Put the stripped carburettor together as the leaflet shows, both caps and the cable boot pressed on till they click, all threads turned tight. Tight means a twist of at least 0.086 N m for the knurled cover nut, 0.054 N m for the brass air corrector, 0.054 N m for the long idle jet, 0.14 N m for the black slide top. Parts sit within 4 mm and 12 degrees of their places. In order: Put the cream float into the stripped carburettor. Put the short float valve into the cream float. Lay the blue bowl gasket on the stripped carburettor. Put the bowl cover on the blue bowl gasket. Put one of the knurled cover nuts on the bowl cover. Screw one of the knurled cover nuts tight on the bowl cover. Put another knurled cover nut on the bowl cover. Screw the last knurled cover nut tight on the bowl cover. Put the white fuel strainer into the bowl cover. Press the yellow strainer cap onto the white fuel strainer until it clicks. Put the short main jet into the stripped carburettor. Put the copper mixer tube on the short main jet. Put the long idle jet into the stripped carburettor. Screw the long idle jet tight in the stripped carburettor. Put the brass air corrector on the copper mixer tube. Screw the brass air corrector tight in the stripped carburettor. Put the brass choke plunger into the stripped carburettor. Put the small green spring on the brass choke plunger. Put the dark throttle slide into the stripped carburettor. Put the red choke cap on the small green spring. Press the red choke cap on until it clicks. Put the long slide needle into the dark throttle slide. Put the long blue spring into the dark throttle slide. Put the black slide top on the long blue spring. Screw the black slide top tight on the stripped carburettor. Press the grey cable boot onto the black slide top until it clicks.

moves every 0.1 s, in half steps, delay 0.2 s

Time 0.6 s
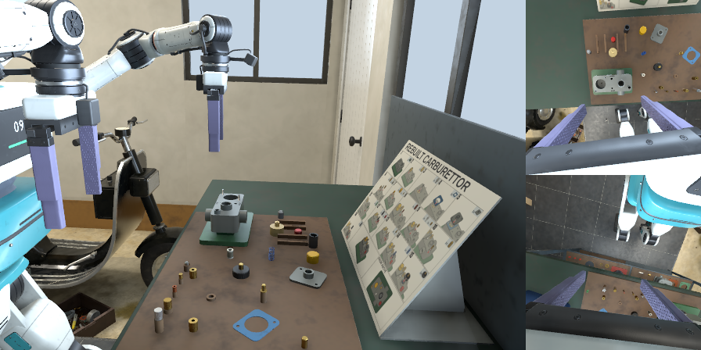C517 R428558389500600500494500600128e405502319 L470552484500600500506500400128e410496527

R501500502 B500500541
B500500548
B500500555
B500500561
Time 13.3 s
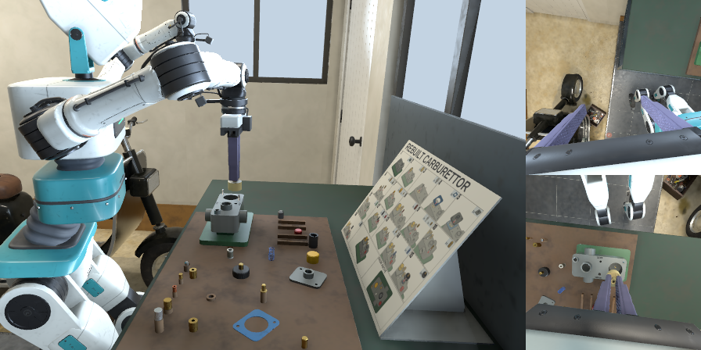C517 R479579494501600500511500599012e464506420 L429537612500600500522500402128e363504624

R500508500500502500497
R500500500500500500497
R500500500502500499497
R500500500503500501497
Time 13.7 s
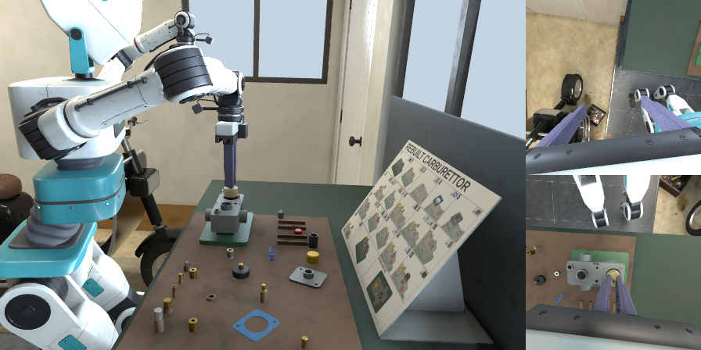C517 R479583494500600499514501599012e465507421 L429537612500600500522500402128e363504624

R500498500500500500497
R500502500500500500497
R500510500
R502520499500500500497
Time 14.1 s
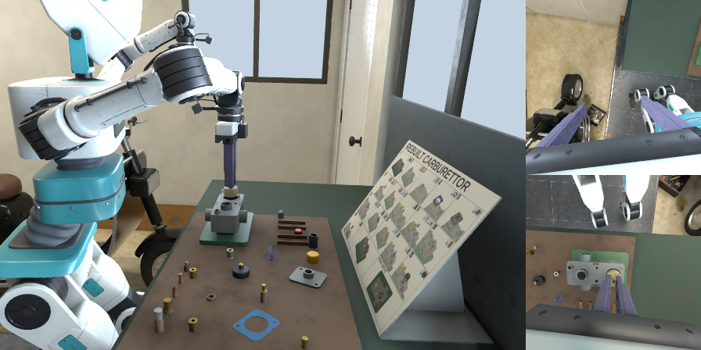C517 R478583494500600500514500599012e465507420 L429537612500600500522500402128e363504624

R502526499500500500497
R500526500500500500497
R500522500500500500497
R499520498500500500497
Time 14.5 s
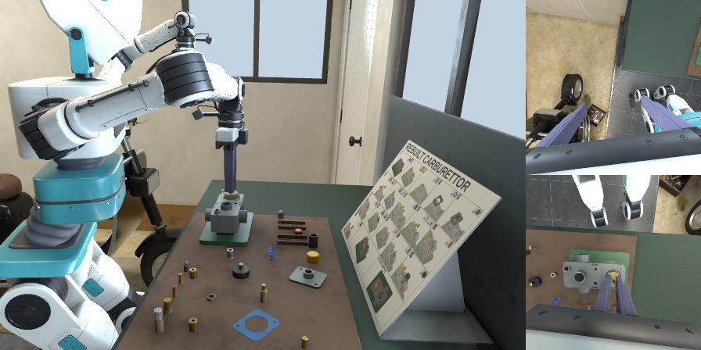C517 R479588494500600500514500599012e466510420 L429537612500600500522500402128e363504624

R500514500500500500497
R500504500500500500497
hold
hold
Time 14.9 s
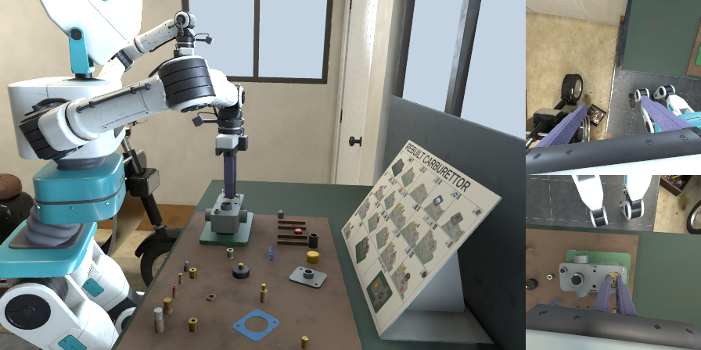C517 R479591494500600500514500599012e466511421 L429537612500600500522500402128e363504624

R500500500500500500510
R500500500500500500507
hold
hold
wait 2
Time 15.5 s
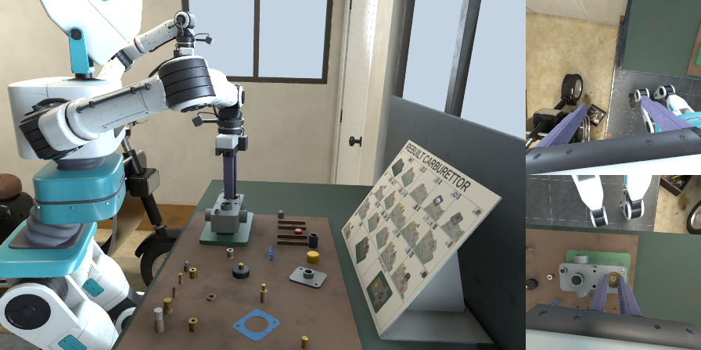C517 R479591494500600500514500599019e466511421 L429537612500600500522500402128e363504624

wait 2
R498476490500504500500
R494454474500510500500
R484458442500516500500e472476444
R473474414500518500500
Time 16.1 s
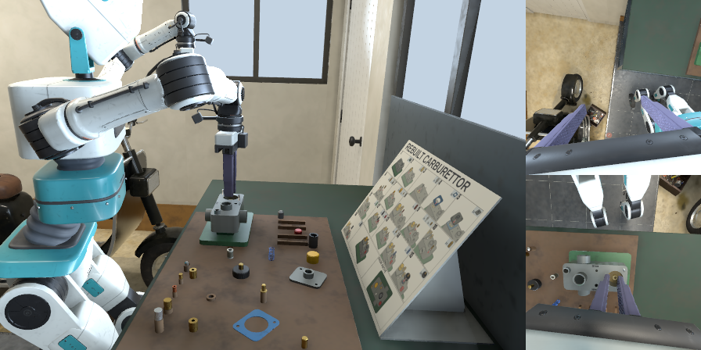C517 R478586491500600500518500598019e464509417 L429537612500600500522500402128e363504624

R472490401500520500500
R471502398498522501500
R471512398499522503500
R472520399499520503500e442526411
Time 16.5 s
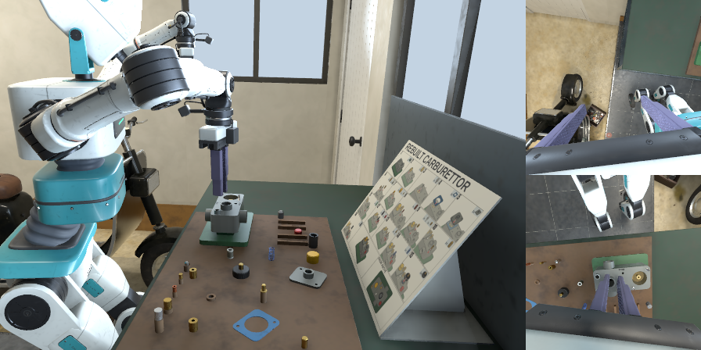C517 R472582471501600501533499595019e455509397 L429537612500600500522500402128e363504624

R472526399498520501500e435532416
R472530401498520501500e432550419
R471538404498520501500
R473546408496520501500
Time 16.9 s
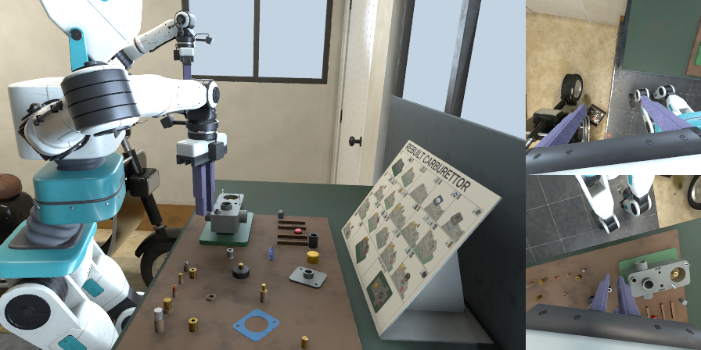C517 R466588449501600501547499588019e440518377 L429537612500600500522500402128e363504624

R479554424496520501500
R485556446498516501500
R491542471498510501500
R496524491
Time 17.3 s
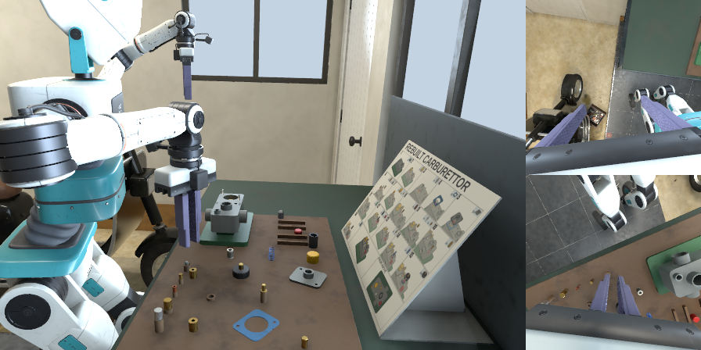C517 R461599432500600501559499581019e425532366 L429537612500600500522500402128e363504624

R502510499
hold
hold
R500500500
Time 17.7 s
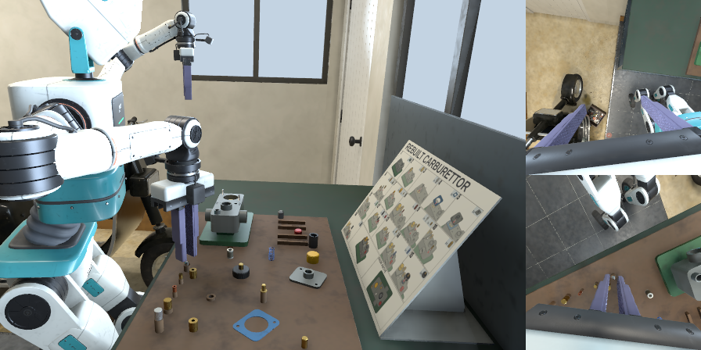C517 R461602431500600500561500580019e424533365 L429537612500600500522500402128e363504624

R500502500
R500516500
R500528500
R500520500
hold
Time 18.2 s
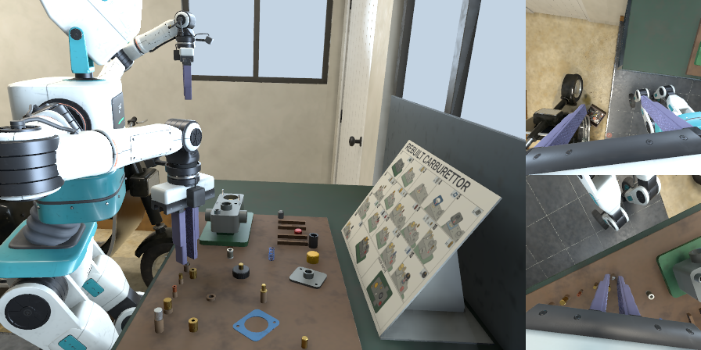C517 R461606431500600500561500580019e425533365 L429537612500600500522500402128e363504624

hold
R500500500500500500495
hold
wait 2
R500500500500500500496
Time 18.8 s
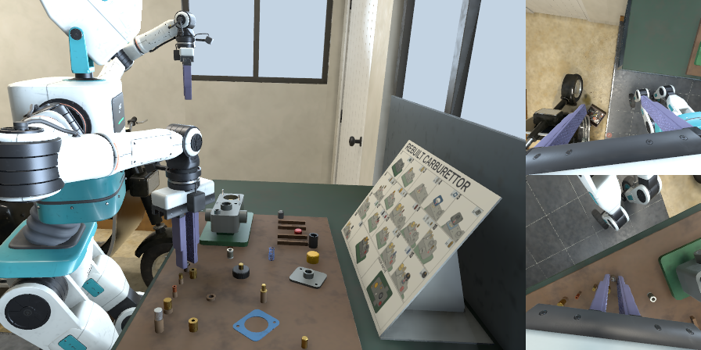C517 R461606431500600500561500580014e425533365 L429537612500600500522500402128e363504624

hold
R500500500500500500497
hold
hold
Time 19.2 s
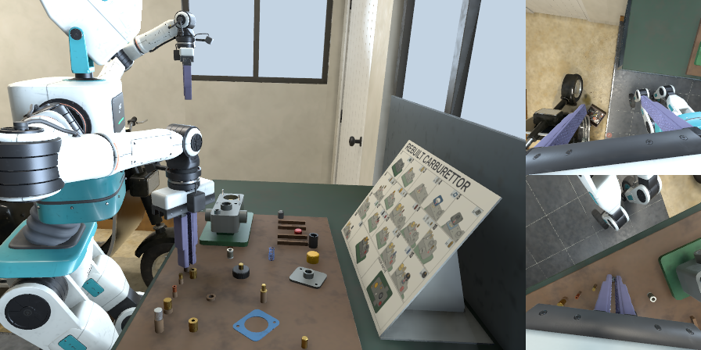C517 R461606431500600500561500580009e425533365 L429537612500600500522500402128e363504624

hold
R500480500
R501458504
R506442521500508500500
R512432542500514500500
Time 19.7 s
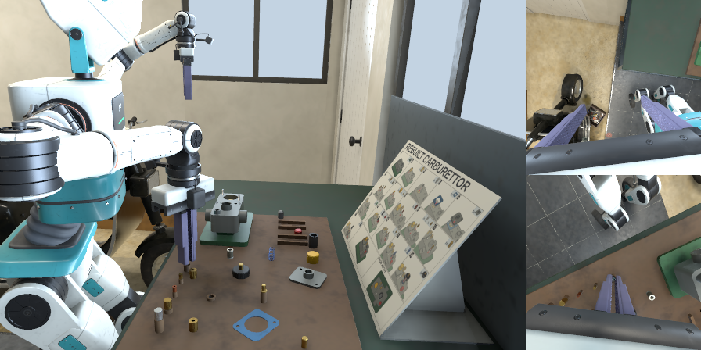C517 R461602431500600500561500580008e425532365 L429537612500600500522500402128e363504624

R519438566500518500500e565438545
R525450585501520502500e576424563
R526460595501520502500
R528468599502520499500
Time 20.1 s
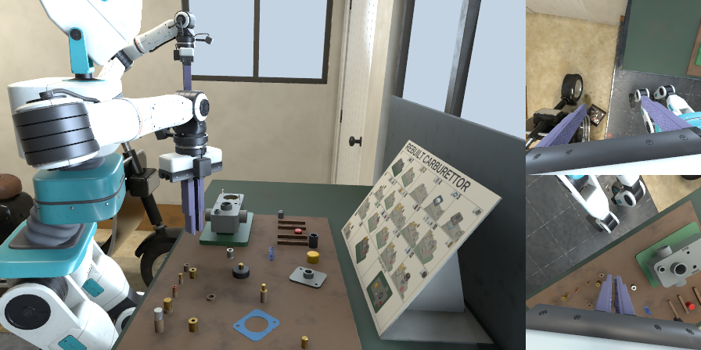C517 R465588445500600499571501571008e438520375 L429537612500600500522500402128e363504624

R528476599502520499500
R528482601502520499500e555456592
R529488602502520499500
R529494602502520499500
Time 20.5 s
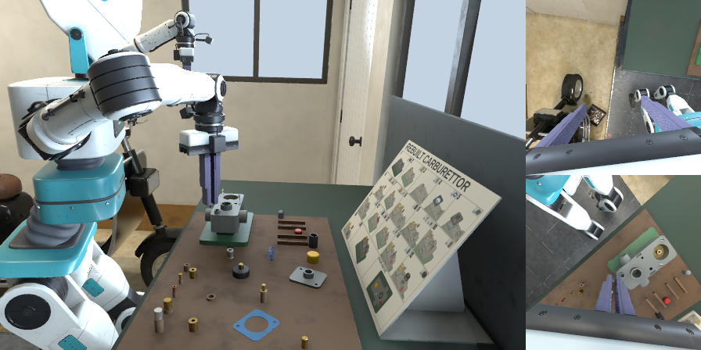C517 R471582467500600499581501559008e453508395 L429537612500600500522500402128e363504624

R530506600502520499500
R527516592502518499500
R520526567502514499500
R512530536501510497500e511504534
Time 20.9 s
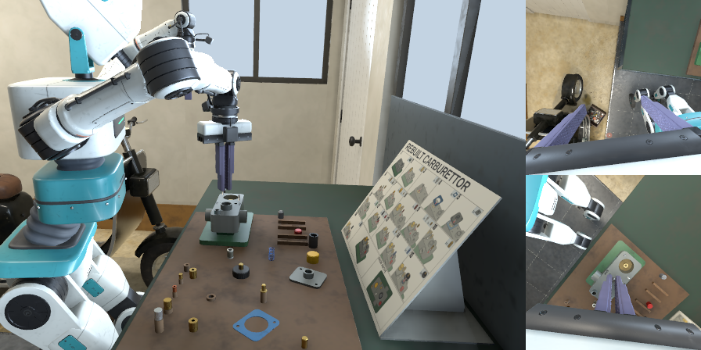C517 R477583489499600499589501546008e462505417 L429537612500600500522500402128e363504624

R508520514
R503506503
R502502499502500499500
hold
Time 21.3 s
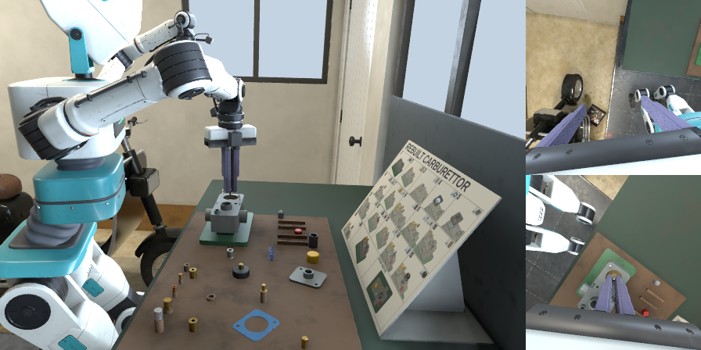C517 R479587494500600499591500542008e464506422 L429537612500600500522500402128e363504624

hold
hold
R500506500
R500514500
R500516500
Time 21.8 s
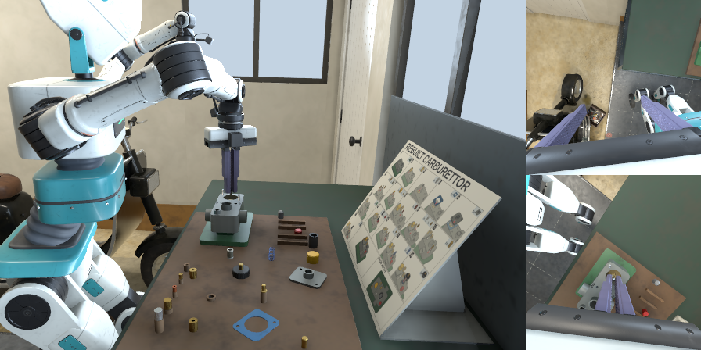C517 R479587494500600500591500542008e464506422 L429537612500600500522500402128e363504624

R500514500
R500508500
hold
hold
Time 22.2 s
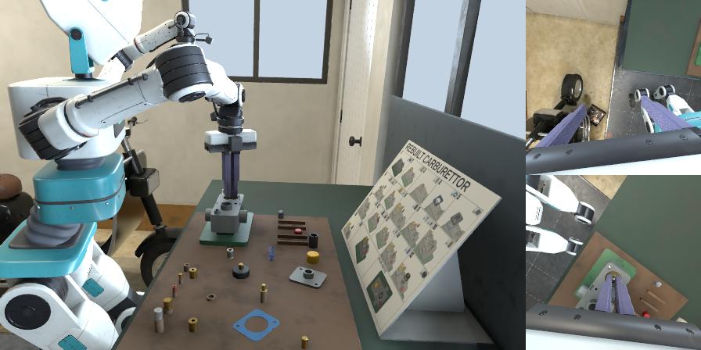C517 R479591494500600500591500542008e465507422 L429537612500600500522500402128e363504624

R500500500500500500506
hold
hold
hold
hold
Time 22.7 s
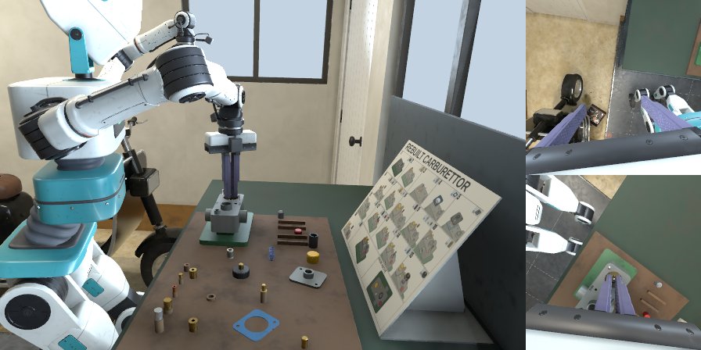C517 R479591494500600500591500542014e465507422 L429537612500600500522500402128e363504624

hold
R500484500
R500466494500502500540
R506462466500512500540
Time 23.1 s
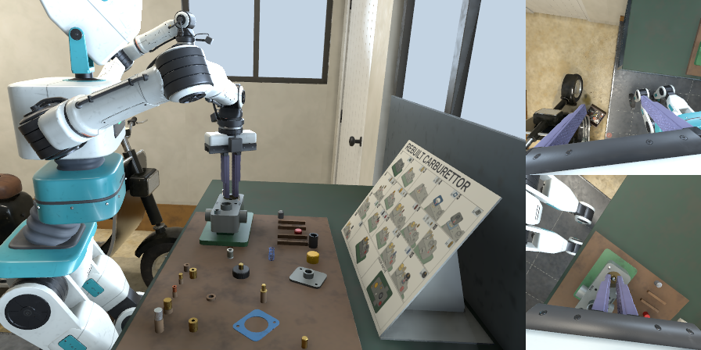C517 R479589494500600500591500542014e465507422 L429537612500600500522500402128e363504624

R513468435500522500540
R517480412500528500540e469494422
R517492401500530500533e465502417
R518500398501530502500e464514418
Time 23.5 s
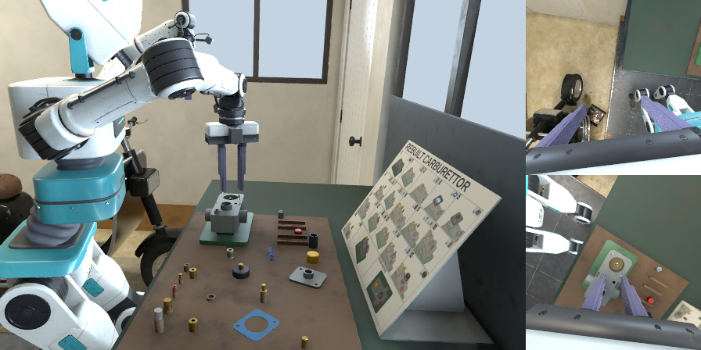C517 R481582481501600500596499528054e460505410 L429537612500600500522500402128e363504624

R520504398499530503500e463520422
R520508398498530501500e461522427
R520510398497530499500e459524432
R520512398497530499500e456528438
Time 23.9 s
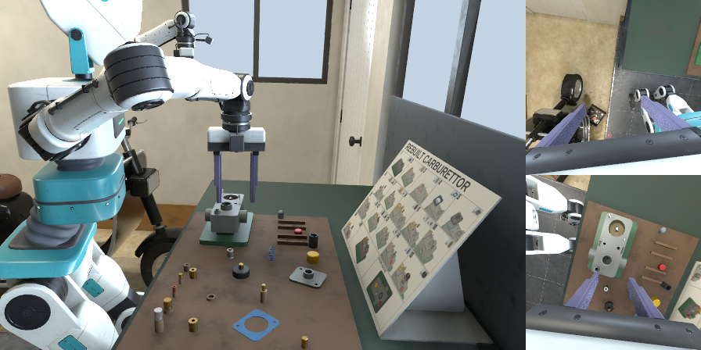C517 R486583458500600501600500505068e451509391 L429537612500600500522500402128e363504624

R520512398498530501500e457532444
R520514398498530501500e456534447
R519516400498530501500e458532454
R519518400498530501500
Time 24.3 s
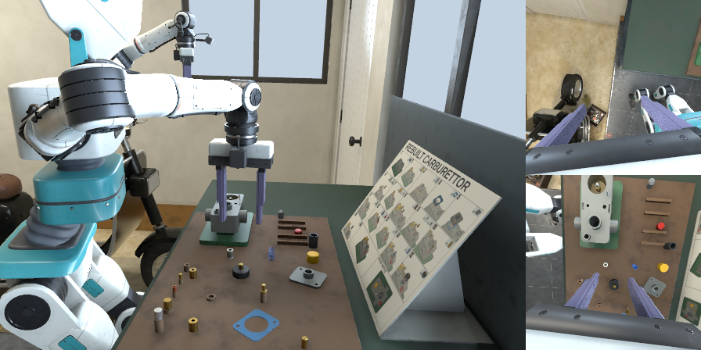C517 R490586435500600501598500481068e441516378 L429537612500600500522500402128e363504624

R519520400497530499500
R519522400497530499500
R519524400498530501500
R519528400500530500500
